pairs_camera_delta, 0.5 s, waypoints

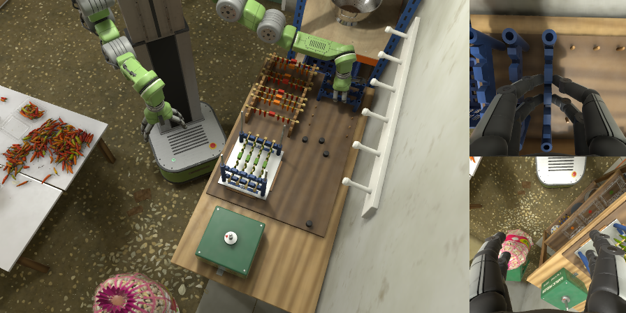R -261 -102 1311, 0 46 89, 92 -34 17, 126, tips 18 -74 147, 18 74 147, -18 74 147, -18 -74 147. L 478 -263 1594, 20 51 83, -37 83 -42, 8, tips 18 12 147, 18 -12 147, -18 -12 147, -18 12 147. Base. Camera 1373, -1 -46 -89

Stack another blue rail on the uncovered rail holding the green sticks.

R: position x=+0 y=+0 z=+0 rotation rx=-0.1 ry=+0.0 rz=+0.0 | L: position x=-8 y=-15 z=-43 grip=-8 thumb thumb_x=+0 thumb_y=-17 thumb_z=-9 index index_x=+0 index_y=+24 index_z=-13 middle middle_x=+0 middle_y=+26 middle_z=-14 ring ring_x=+0 ring_y=-26 ring_z=-14 | base forward=+0 left=+0 turn_left=+0.0
